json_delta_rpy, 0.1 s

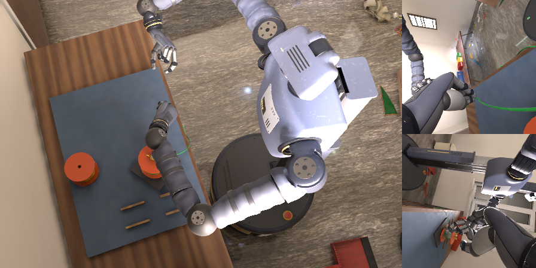R 437 -287 1010, 40 75 -53, -86 51 8, 37, tips 15 21 124, 24 72 126, 6 73 126, -10 40 66, -22 39 60. L 462 -154 914, 37 -57 -74, 83 55 -1, 0, tips 17 -47 124, 25 -51 126, 7 -47 126, -10 -43 56, -22 -41 51. Base. Camera 429 506 2355, -7 -36 -93, -99 15 1

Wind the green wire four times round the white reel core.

{"left": {"position": {"x": 19.7, "y": 0.6, "z": -0.6}, "rotation": {"roll": 1.0, "pitch": 1.0, "yaw": 3.0}}}
